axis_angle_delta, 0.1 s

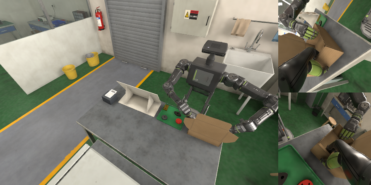R 469 94 839, 1 -1 -100, -40 92 -2, 4, tips 17 38 124, 20 58 125, 4 54 124, -12 50 120, -28 54 110. L 457 331 829, 35 0 -94, -12 99 -4, 4, tips 15 -37 124, 20 -56 125, 3 -57 125, -13 -58 121, -27 -58 109. Base. Camera 1238 150 1825, -56 -46 -69, -61 79 -3

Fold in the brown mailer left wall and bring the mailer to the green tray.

right position: 0.0 0.0 0.0; rotation: -0.70 0.68 -0.20 0.2; gripper: 0.0; thumb: -0.1 2.0 -0.8; index: -0.1 -1.0 -0.3; middle: 0.0 -0.7 -0.4; ring: 0.0 -0.2 -0.1; little: 0.0 0.0 0.0
left position: 0.0 0.0 0.4; rotation: -0.32 0.74 -0.59 0.1; gripper: 0.0; thumb: 0.0 -1.8 -0.7; index: 0.0 1.4 -0.6; middle: 0.0 0.3 -0.1; ring: 0.0 0.0 0.0; little: 0.0 0.0 0.0
base: 0.0 0.0 0.0
